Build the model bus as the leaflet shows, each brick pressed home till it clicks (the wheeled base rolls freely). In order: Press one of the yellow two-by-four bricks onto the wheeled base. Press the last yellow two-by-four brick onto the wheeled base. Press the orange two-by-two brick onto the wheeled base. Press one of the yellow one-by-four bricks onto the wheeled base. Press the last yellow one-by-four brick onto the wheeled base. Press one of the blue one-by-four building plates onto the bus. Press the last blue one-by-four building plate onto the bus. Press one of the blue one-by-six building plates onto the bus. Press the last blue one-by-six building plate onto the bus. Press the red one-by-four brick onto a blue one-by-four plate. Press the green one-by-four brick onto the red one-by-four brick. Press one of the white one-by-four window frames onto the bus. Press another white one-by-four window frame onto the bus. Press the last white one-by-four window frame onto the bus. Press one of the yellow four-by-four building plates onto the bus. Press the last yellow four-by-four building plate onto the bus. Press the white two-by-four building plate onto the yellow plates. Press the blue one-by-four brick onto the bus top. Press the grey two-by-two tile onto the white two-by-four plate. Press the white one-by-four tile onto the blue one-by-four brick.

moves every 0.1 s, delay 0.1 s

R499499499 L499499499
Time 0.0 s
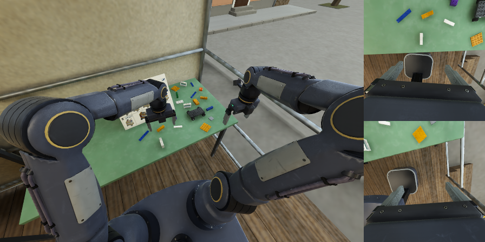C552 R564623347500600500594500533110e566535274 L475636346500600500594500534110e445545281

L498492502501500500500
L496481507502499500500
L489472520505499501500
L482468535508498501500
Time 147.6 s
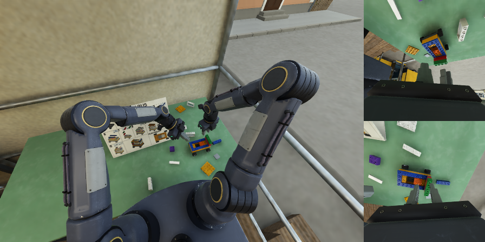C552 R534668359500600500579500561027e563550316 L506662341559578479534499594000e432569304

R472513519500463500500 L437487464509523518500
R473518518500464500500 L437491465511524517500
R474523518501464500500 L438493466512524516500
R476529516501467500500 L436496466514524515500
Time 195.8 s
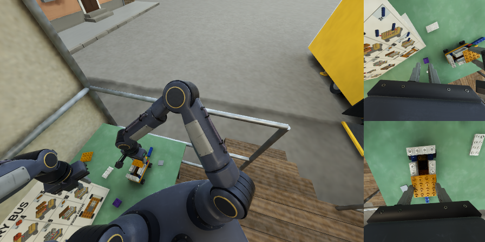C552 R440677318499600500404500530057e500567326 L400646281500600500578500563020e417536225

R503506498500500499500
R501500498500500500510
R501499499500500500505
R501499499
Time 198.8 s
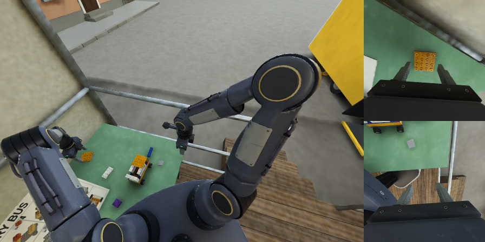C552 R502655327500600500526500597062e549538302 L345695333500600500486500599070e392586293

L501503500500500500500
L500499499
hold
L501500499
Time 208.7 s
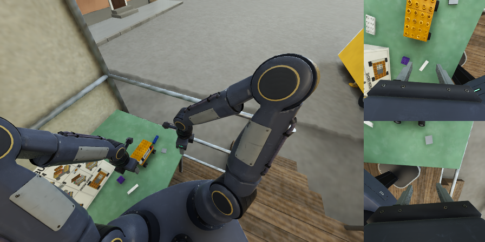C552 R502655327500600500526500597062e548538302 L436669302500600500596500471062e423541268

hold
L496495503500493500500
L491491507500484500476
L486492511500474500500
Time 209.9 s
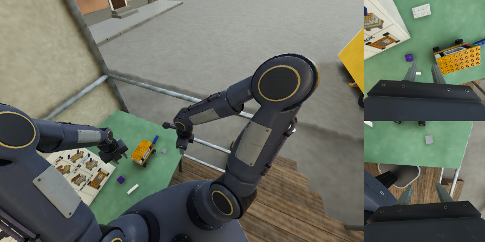C552 R502655327500600500526500597062e548538302 L419669316500600500571501570038e424544275

L479508517500461500500
L479509517500461500500
L479510517501461500500
L480511516501462501500
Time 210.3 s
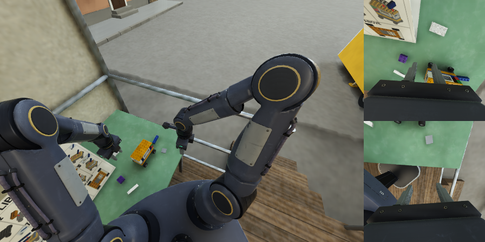C552 R502655327500600500526500597062e548538302 L410672324500600499522500598038e426549283

L479512517500462501500
L479513518500462500500
L479516517501461500500
L479519517501461500500
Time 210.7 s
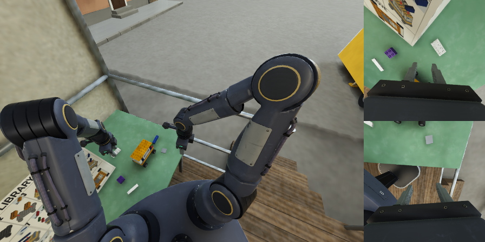C552 R502655327500600500526500597062e548538302 L401678331500600499466501594038e427556292

L480522516500462500500
L482526515500466500500
L484530513501470501500
L490528508501481501500
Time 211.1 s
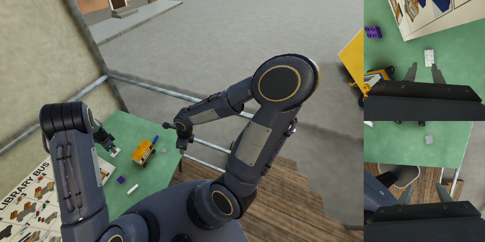C552 R502655327500600500526500597062e549538302 L393687339500600499422501562038e427568302

L496522503501492500500
L499513500
hold
L501499500500500501500
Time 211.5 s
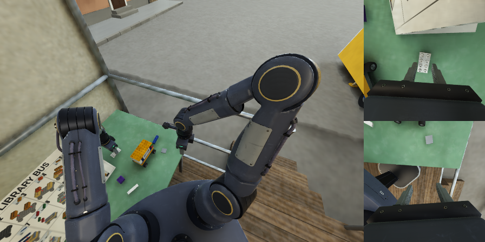C552 R502655326500600500526500597062e549538302 L390697341500600500412500547038e425577307

hold
L500499499500500500500
hold
L500499499
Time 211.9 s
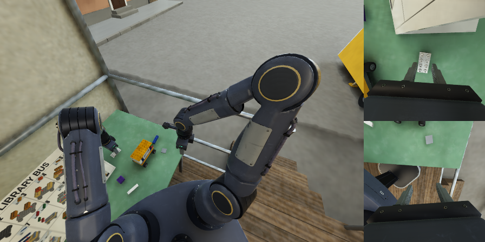C552 R502655327500600500526500597062e549538302 L390697341500600500412500547038e425577307

L501500500500501500500
L501503499500504500500
L501507498500506500500
L501507498501505500500
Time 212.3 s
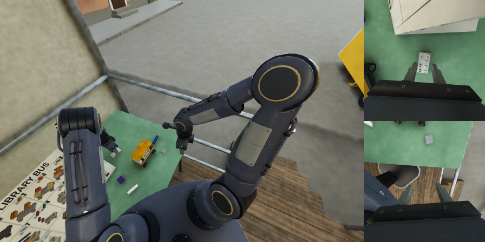C552 R502655327500600500526500597062e549538302 L390698341500600500413500549038e425577307

L501505499
L500503499500500500500
hold
hold
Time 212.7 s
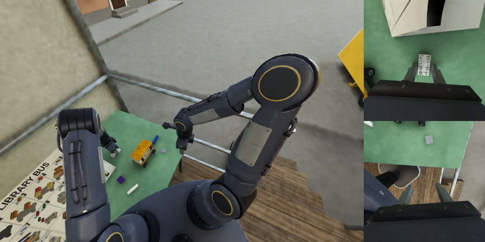C552 R502655327500600500526500597062e549538302 L390700341500600500415500553038e424579308

L500499500500500500462
hold
hold
L501499499
hold
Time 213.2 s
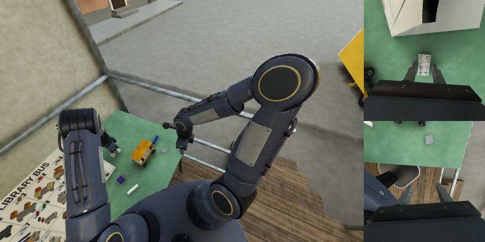C552 R502655327500600500526500597062e549538302 L390700341500600500415500552033e424579308

hold
hold
hold
L502485499500504500500
L505471498500509500500
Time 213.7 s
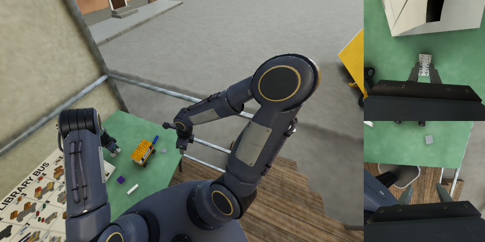C552 R502655327500600500526500597062e549538302 L390700341500600500415500553025e424579308

L512464497500521500500
L519465497500533500500
L523470497500539500500
L523476496500540500500
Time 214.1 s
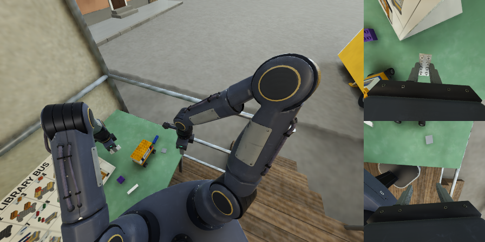C552 R502655327500600500526500597062e549538302 L396686340500600500439500580025e426568302

L523481496500540500500
L523483496500539500500
L524484497499540500500
L523486497499540500500
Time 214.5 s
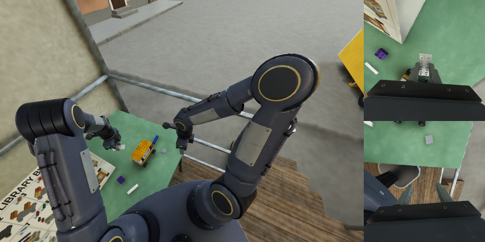C552 R502655327500600500526500597062e548538302 L406678339500600501494499600025e427559295

L523488496500540500500
L522489496500539500500
L523490496500540500500
L523491496500540500500
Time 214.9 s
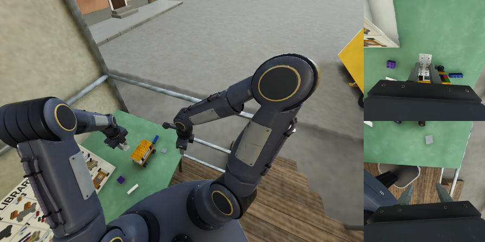C552 R502655327500600500526500597062e548538302 L415673338500600500550500586025e427554290

L523491496500540500500
L523492496499540500500
L523494497499539500500
L523495496500540499500
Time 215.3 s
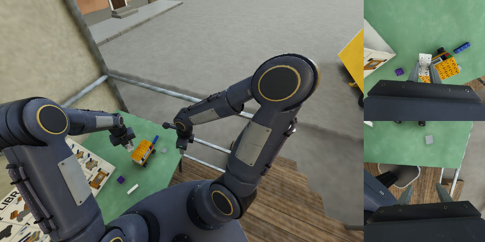C552 R502655327500600500526500597062e548538302 L425670336500600500590500544025e426551286

L523496496500541499500
L522497496500539500500
L521500497500536500500
L519503497500532500500
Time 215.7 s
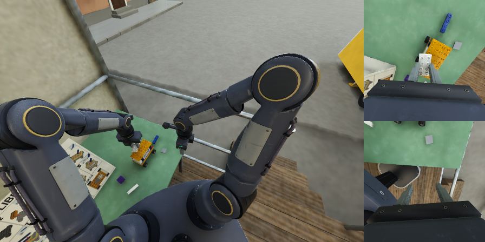C552 R502655327500600500526500597062e548538302 L434668335500600500599500487025e425550285

L513507497500523500500
L508510498501514500500
L504509499501507500500
L501505499500502500500
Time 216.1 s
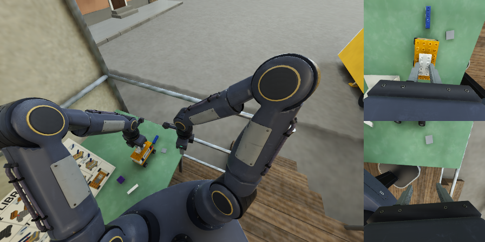C552 R502655327500600500526500597062e548538302 L440672334500600500590500457025e425552287

hold
hold
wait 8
L500501498
L500503498
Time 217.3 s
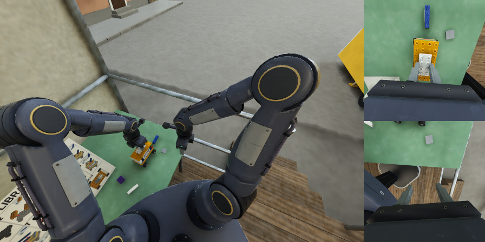C552 R502655327500600500526500597062e548538302 L440673335500600500590500457025e425553288

L500504498500499500500
L500503499
L499503499
L499505498
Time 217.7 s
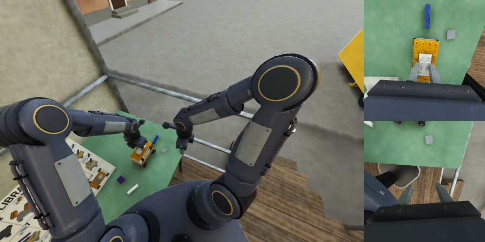C552 R502655327500600500526500597062e548538302 L440674334500600500591500458025e425553289

L499507497
L499509497499500500500
L499512497
L499512496
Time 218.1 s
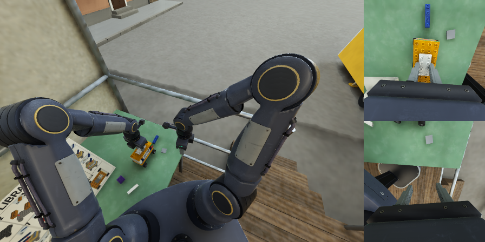C552 R502655327500600500526500597062e548538302 L439675334500600500591500458025e425554289

L499510496
hold
L499511497
hold
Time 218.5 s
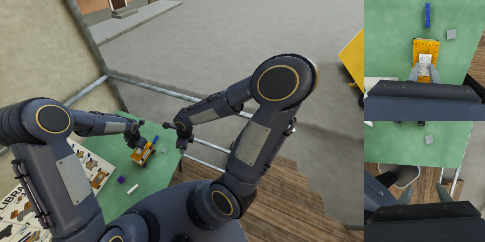C552 R502655327500600500526500597062e548538303 L439675335500600500591500458025e425554290

hold
L499505498
L500500499500500500510
L500499500500500500505
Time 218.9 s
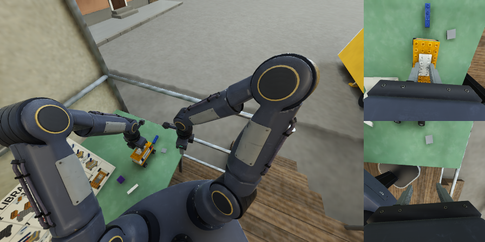C552 R502655327500600500526500597062e548538302 L439675334500600500591500458025e425554289

hold
hold
hold
hold
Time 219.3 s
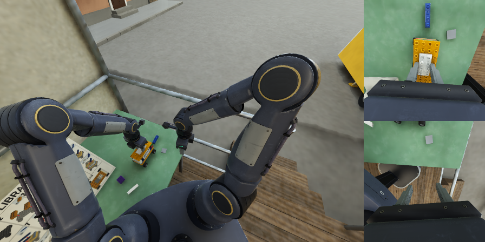C552 R502655327500600500526500597062e548538302 L439675334500600500591500458030e425554289

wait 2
L501488500
L503477504
L509478519500499500500
L516487534500498500500
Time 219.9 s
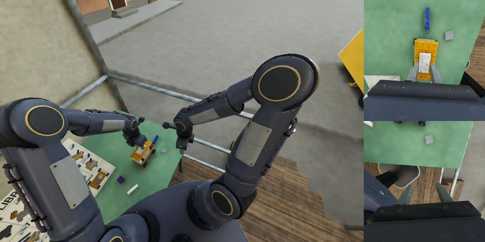C552 R502655327500600500526500597062e548538302 L440669336500600500591500458030e425552287

L520505542500498500500
L520522544500498500500
L517534539500498500500
L516540534
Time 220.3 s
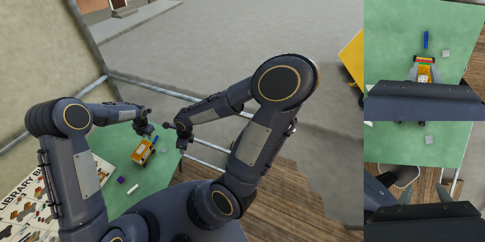C552 R502655327500600500526500597062e548538302 L448673353500600499592500461030e430559296

L512541526501499500500
L508538517
L503530509501499500500
L501521503
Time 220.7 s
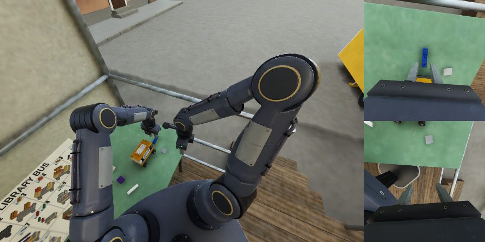C552 R502655326500600500526500597062e548538301 L453689363500600499592500462030e436575308

L500511500
hold
hold
hold
L500507499500498500500
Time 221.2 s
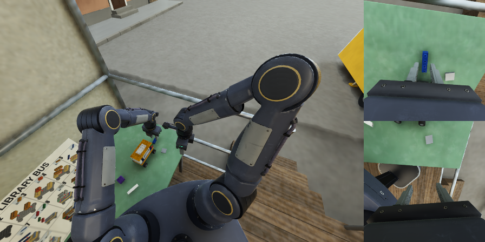C552 R502655326500600500526500597062e548538302 L453694364500600500593500462030e436580311

L500514499500497500500
L500515499
L500510500501499500500
L500506500
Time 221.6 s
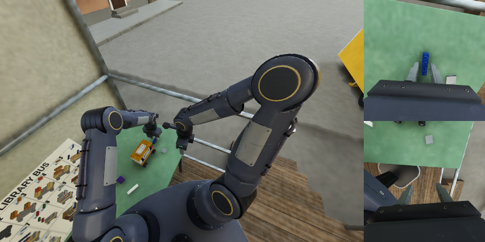C552 R502655326500600500526500597062e548538301 L453698364500600500594500465030e437583312

hold
hold
L500499499500500500470
hold
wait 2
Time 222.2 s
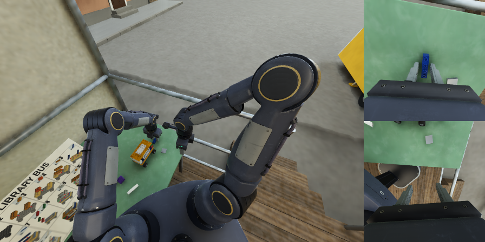C552 R502655326500600500526500597062e548538302 L453700364500600500594500465030e437584312

hold
hold
hold
hold
L500486498
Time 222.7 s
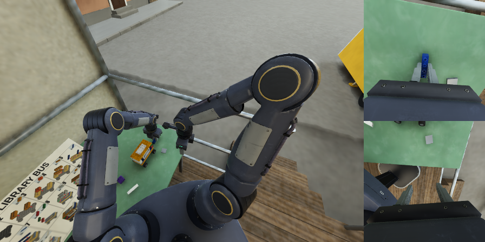C552 R502655327500600500526500597062e548538302 L453700364500600500594500465015e437584312

L500471498500501500500
L499455496500504500500
L496447491500509500500
L492441484500517500500
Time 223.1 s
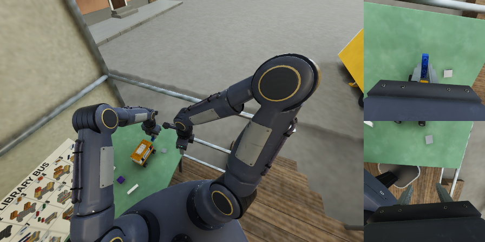C552 R502655326500600500526500597062e548538301 L453686363500600500592500461015e436576309

L490445477499524500500
L487456471499531500500
R499498500500501500500 L485466467500536500500
R496491503499505498500 L484477465500538500500
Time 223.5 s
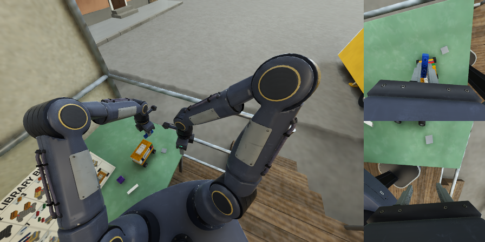C552 R502655327500600500526500597062e548538302 L448665353500600500571500429015e428560296

R491483507499512495460 L484487465499537500500
R482483514497521491460 L484495465499538500500
R475489518494529488460 L485500466500537500500
R470494520491533487460 L485506466500538500500
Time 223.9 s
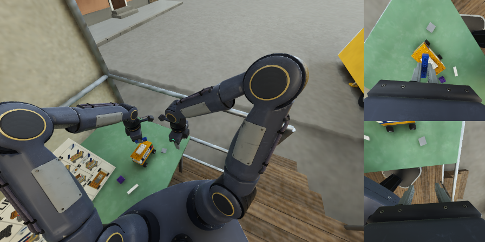C552 R496649331508600495547501588046e544538303 L441661339500600500523500403015e417553285

R469498519490534488461 L485510466500537500500
R468502517489534489500 L487514469500534500500
R467504516488534491500 L489517473500529500500
R465507515486535493500 L492518481500520501500
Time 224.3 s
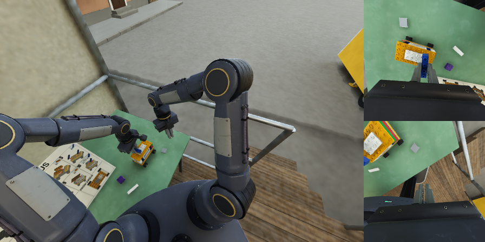C552 R483649339518595473584500554000e527546316 L435666326501600500472501404015e410551277

R464509515486535495500 L496517489500511501500
R462512513485535497500 L499512495500505500500
R459515510485535499500 L500506498
R456521506485535501500 L500502499
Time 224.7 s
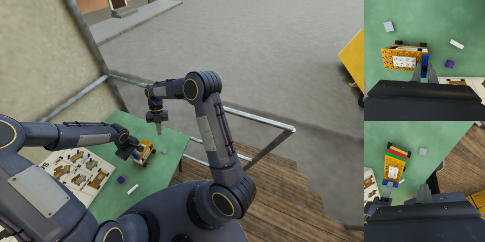C552 R467653345503585447600500506000e514561328 L434672322500600500457500410015e407553278

R456525501486533503500
R460530494488528504500
R468530487492519504500
R478526485496511503500
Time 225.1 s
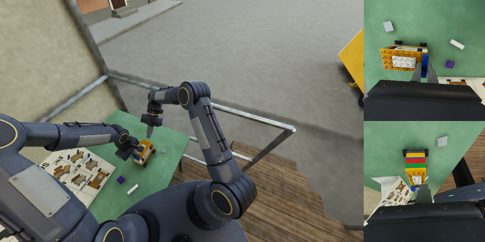C552 R450664345475572436593499463000e510575336 L434672321500600500457500410015e407553278

R489519488
R497510493
R500502497
hold
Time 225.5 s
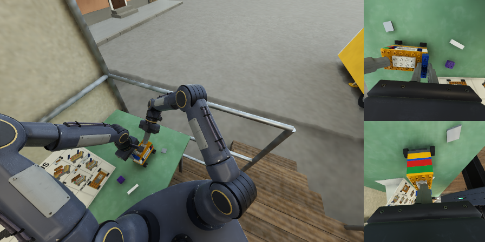C552 R445671341470571436591500458000e508580338 L434672321500600500457500410015e407553278

hold
hold
hold
R500500499
hold
hold
R500499499
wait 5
R501503499 L501501500
R502507499500501500500 L501502500499500500500
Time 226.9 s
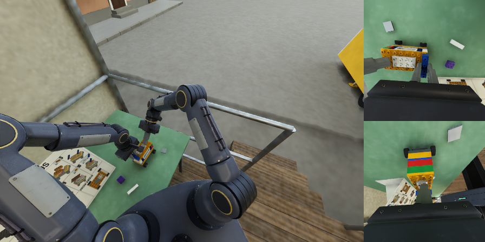C552 R445671341470571436591500458000e508580338 L434672321500600500457500410015e407553278

R502506499 L501503500
R501503499 L501503499
L500504498
R500501499 L500506498
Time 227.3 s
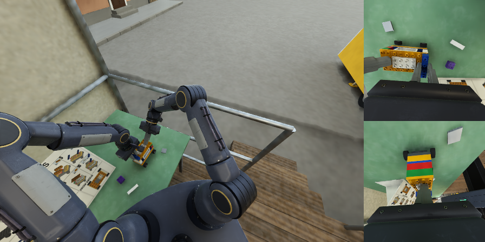C552 R445674341469571436590500457000e508581339 L434673322500600499457500410015e407554280

L500506498
hold
hold
hold
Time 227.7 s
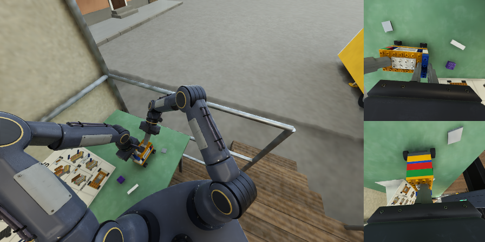C552 R445674341469571436590500457000e508581339 L434674322500600500457500409015e407555280

L500501499
L500499499500500500510
L500499500500500500505
hold
hold
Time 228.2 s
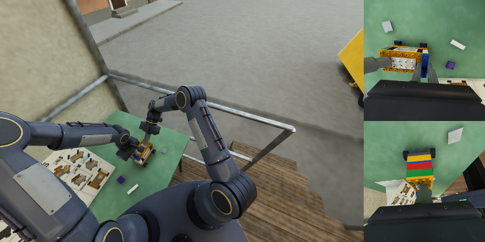C552 R445674341469571436590500457000e508581339 L434674322500600500457500410015e407555280

L501499499
hold
hold
hold
R504490499501499499500
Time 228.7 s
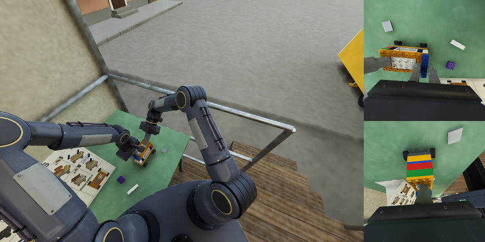C552 R445674341469571436590500457000e508581339 L434674322500600500457500409020e407555280

R510478499502498499500
R524469497506495498500
R541468496510491496500 L501497499
R552472496512489495500 L501486499
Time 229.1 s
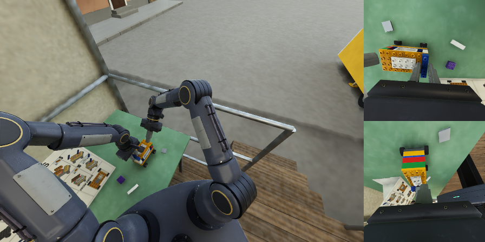C552 R452664340475575439592500462000e511574336 L434674322500600499457500409020e407555280

R557478496513488495500 L504474501500499501524
R560482496515487496500 L517472510500496500500
R561485496515486496500 L533479519500494500500
R562488497515486497500 L543497525500492500500
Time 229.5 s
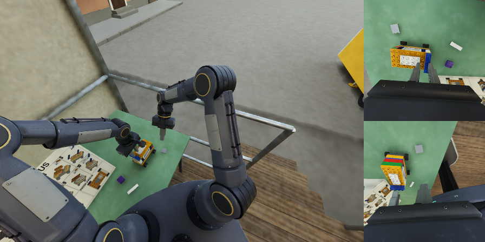C552 R476656339489587453598501479000e522555326 L438665325500600500461500408020e409551276

R562490497515486497500 L545515527500491500500
R562491497516486498500 L544528526500491500500
R562492497516486499500 L541534524501492500500
R562494497516487500500 L536541521501492500500
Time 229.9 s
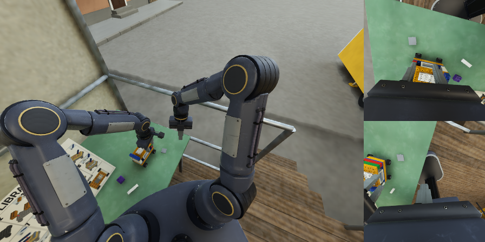C552 R501652338499596472600501498000e537543312 L456672336500600499473499404044e419557290

R560497497516487500500 L532544519501493500500
R553501497514488501500 L523543514501496500500
R544504497512489501500 L514540508501497500500
R530508498509493500500 L507532504
